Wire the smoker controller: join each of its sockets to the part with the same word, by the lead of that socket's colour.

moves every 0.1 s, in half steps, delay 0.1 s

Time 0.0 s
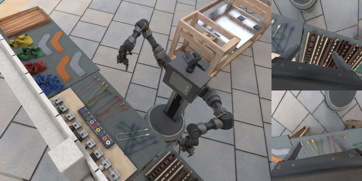C556 R501870561500600500571500429110e539783608 L624873361500600500571500429110e678794390

hold
R500494500 L500494500
R500480500e500482500 L500480500e500482500
R500464500e500464500 L500462500e500464500
R501452502e500452500 L500452500e500452500
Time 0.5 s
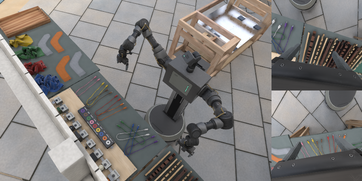C556 R500867561500600500571500429110e539782608 L624870361500600500571500429110e678793390

R501454502e500454500 L501454502e500454500
R500464500e498462501 L501464502e501460497
R500480500 L500480500
hold
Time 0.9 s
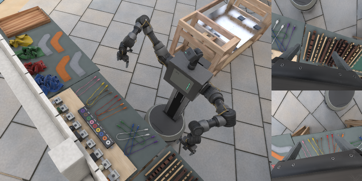C556 R500859561500600500571500429110e539773608 L624862361500600500571500429110e678784390

hold
hold
hold
hold
B501500496
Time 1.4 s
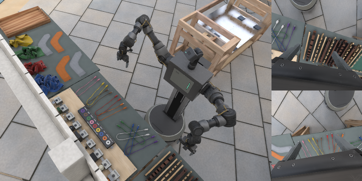C556 R501859561500600500571500429110e539772608 L624862361500600500571500429110e678783390

B502500489
B503500480
L496500502 B504500472
B506500463
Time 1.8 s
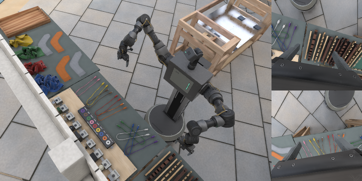C556 R501859565500600500569500427110e541772611 L619862362500600500568500427110e674783389

B507500456
R499500503 B508500449
R501500502 L498500501 B509499443
B510499437
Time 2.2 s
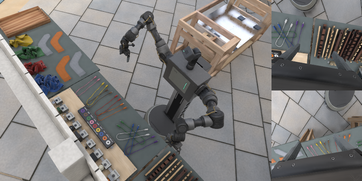C556 R505859583500600500559500419110e550772623 L595862366500600500559500419110e653783386

R501500502 B511499432
L498498501 B511499427
R501500502 B512499423
B513499421
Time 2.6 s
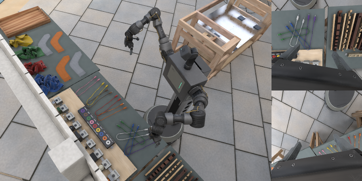C556 R515859609500600500541500409110e568772640 L559862379500600500541500409110e620783387

R501500502 B513499419
B513499417
R501500502 L501500502 B513499418
B513499419
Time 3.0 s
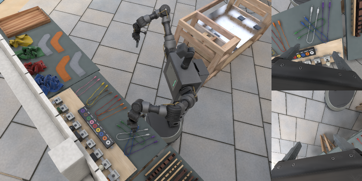C556 R535859638500600500518500402110e594772654 L521862404500600500517500401110e582783396

B512499421
B512499424
L502498499 B512499427
B511499431
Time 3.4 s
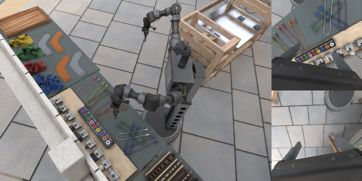C556 R560859660500600500493500400110e621772662 L490862436500600500493500400110e548783414

B510499435
B509499442
B508499448
R499498498 B507499454
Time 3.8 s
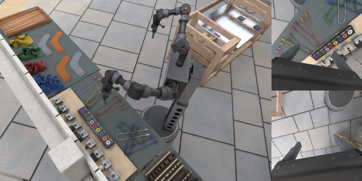C556 R584859674500600500474500403110e645772663 L472862468500600500473500404110e524783435

L501500497 B506499462
L501500497 B505499471
R499500498 L500500496 B503499478
R498500496 B502499486
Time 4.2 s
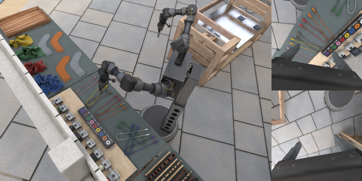C556 R600859680500600500462500407110e658772662 L464862489500600500462500407110e511783450

R498498496 L502500495
B502499503
B504499513
B508500523
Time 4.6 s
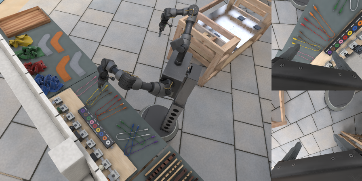C556 R603859680500600500460500408110e660772662 L463862492500600500460500408110e509783452

R496502500 B511500533
L497502497 B515500541
R495500498 B518500549
B520501557
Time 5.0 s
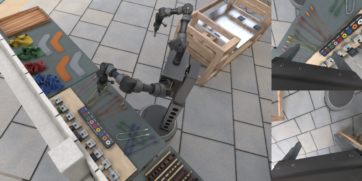C556 R585859679500600500468500405110e644772665 L462862480500600500468500405110e512783444

B522501565
R499498498 L500500496 B525501572
B527502577
R497500497 B528502583
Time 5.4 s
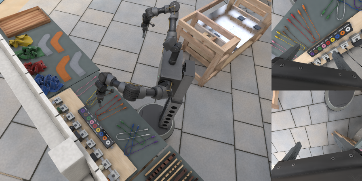C556 R550859672500600500485500401110e611772669 L463861454500600500485500401110e518783427

R497500497 B529502585
B530503585
B530503588
L501500497 B530503585
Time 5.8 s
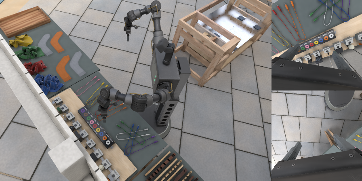C556 R505859652500600500509500400110e564772663 L473862420500600500509500400110e533783407

B530503583
B530503582
B528503578
B527503573
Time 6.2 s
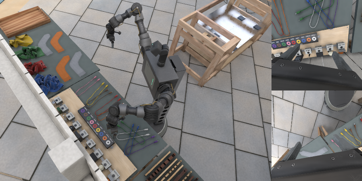C556 R465859621500600500534500406110e520772647 L491862388500600500533500406110e553783390

B524502566
B522502559
R503498503 L502498504 B520502552
B517502546
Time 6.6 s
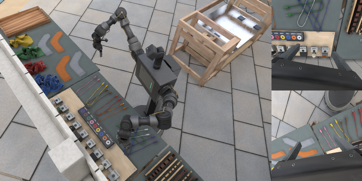C556 R438859588500600500552500415110e487772625 L512862365500600500552500415110e572783381

R502500504 L499500503 B514502538
B511501528
L499498503 B508501519
B504501511
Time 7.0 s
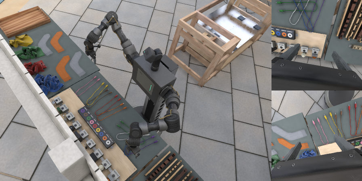C556 R426859567500600500562500422110e470772609 L526862354500600500562500421110e584783377

R502500506
R502500506
L501498502
L500500500
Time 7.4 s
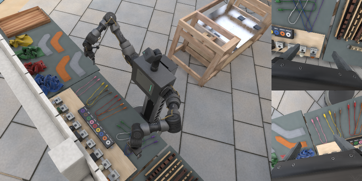C556 R425859564500600500564500423110e468772607 L528862353500600500563500423110e585783377

hold
hold
hold
hold
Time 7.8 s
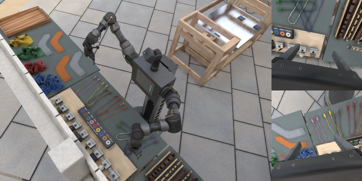C556 R425859564500600500564500423110e467772607 L528862353500600500563500423110e585783377

B500500500
R501500502
R500502504497498499500
R499504509495496498500
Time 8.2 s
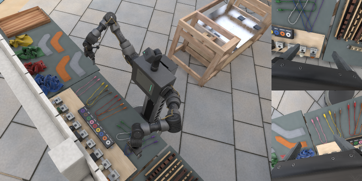C556 R425859564500600500564500423110e468772607 L528862353500600500563500423110e585783377

R499508513490494498500
R499510518488492498500
R501514522486488497500
R502518521486486497500
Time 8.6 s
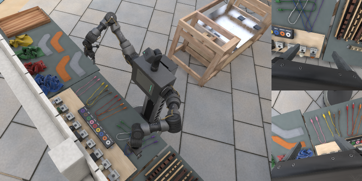C556 R424860566502600494566495425110e468775612 L528862353500600500563500423110e585783377

R503524518481484497500
R502530514480480498500
R503536512477476497500e502566549
R504542505473472498500e499576548
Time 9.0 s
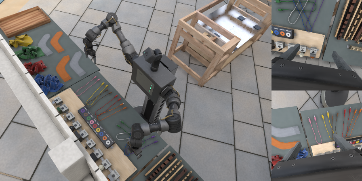C556 R425865570505598483574485435110e470783620 L528862353500600500563500423110e585783377

R505548496471468499500e495584545
R505550487468464501500e492586536
R506554473466460502500e484594529
R506556458465456504500e477594518
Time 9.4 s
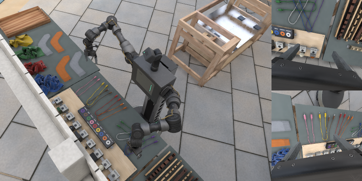C556 R426874570511593465586473456110e470799629 L528862353500600500563500423110e585783377

R505556446465452509500e470596506
R507552434462448512500e465596495
R507546421461444515500e457592481
R508540407462440518500e448582464
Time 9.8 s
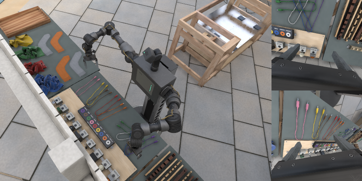C556 R427885560521583448596471493110e464819631 L528862353500600500563500423110e585783377

R509534398461438521500
R511524393461436525500e438564442 Le500502500
R510514391462434527500e436548432
R509504389463432531500e430532419
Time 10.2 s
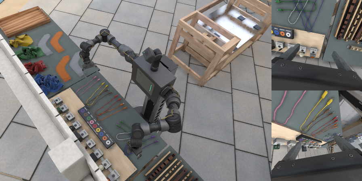C556 R429892540535571439591489539110e453834623 L528862353500600500563500423110e585783377

R513498392467432534500e434516413
R515494398469432535500e441502408
R513492409474434535500e443480407
R513494425480434535500e450468404
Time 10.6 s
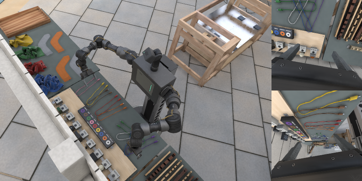C556 R431892519548566443562520576110e440838606 L528862353500600500563500423110e585783376

R511498445488438533500e457454410
R509504466496440532500e468448409
R504508489504446531500e477440421
R497510508512452528500e484438426
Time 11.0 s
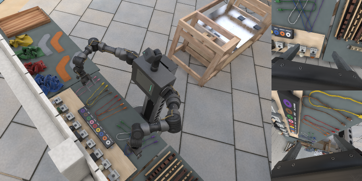C556 R433892507555573459518537591110e431830587 L528862353500600500563500423110e585783377

R488506523515456526500e490432437
R481500532518460523500e495434443
R475492539520466522500e501434447
R470486541519470520500e505438456
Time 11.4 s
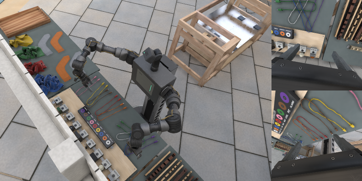C556 R431893511550585483483529594110e429817574 L528862353500600500563500423110e585783376

R468482542519474518500e509440459
R470478541518476516500e510448467
R471476539515480515500e512450471
R472474536514484512500e511456476
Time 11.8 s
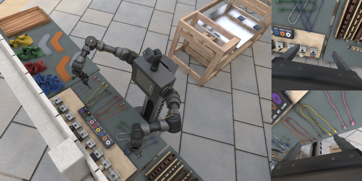C556 R425890519540592503462514592110e430806566 L528862353500600500563500423110e585783376

R474476531513488510500e511464480
R481478526510490509500e510470483
R486484519508492508500e508476488
R490488513506494504500
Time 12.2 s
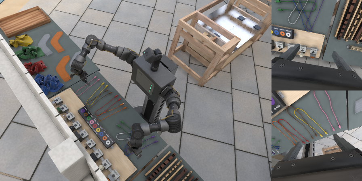C556 R420885525532594514453503588110e432798562 L528862353500600500563500423110e585783376

R495494509
hold
hold
hold
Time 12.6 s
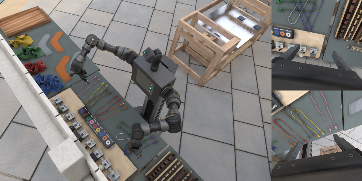C556 R419884527530594517451500587110e433796561 L528862353500600500563500423110e585783376

L508512514502506499460
L516524528505516496460
L526536541510532493460
L529538548515546489460
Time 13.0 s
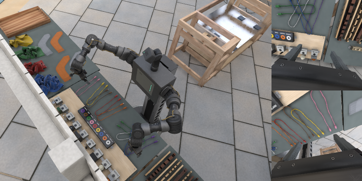C556 R419884527530594517451500587110e433796561 L530865357502600502558500418090e586784376

L534544555520560487460e489506500
R500500500 L535544557522568484462
L534544555522572486500
L532542554524574490500
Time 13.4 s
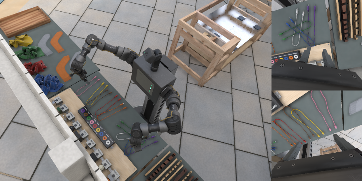C556 R419884527530594517451500587110e433796561 L537873367514598512520509402033e585785375

L533542551525574492500
L533540547525574493500
L532538545526572495500e476504504
L530538546529572496500e475508502
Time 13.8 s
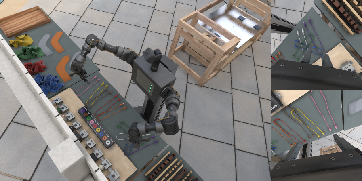C556 R419884527530594517451500587110e433796561 L543882377527595518472525407031e581788375

L529536547529572496500e476524495
L528536545530572498500e475530493
L529536542532572497500
L529534542534572498500
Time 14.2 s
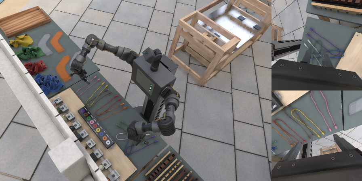C556 R419884527530594517451500587110e433796561 L549889386538590520433542438031e576791375

L529534542536570498500
L529534542538568497500
L529536542540568498500e468538496
L527534543541566500500e472540495
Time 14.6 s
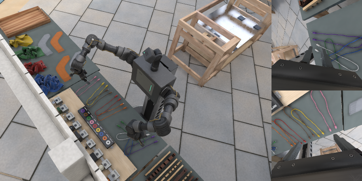C556 R419884527530594517451500587110e433796561 L554896394550584521416553488031e569795375

L526536541542564502500
L528536540544564501500
L529538542546564500500
L528542545546562502500e470554500
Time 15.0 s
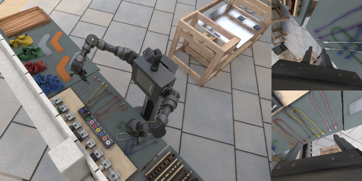C556 R419884527530594517451500587110e433796561 L560903402559578520422548540031e563803375

L525546544546560502500e470562500
L527552543549558503500
L527562543551558507500
L527570543549554507500e480580498
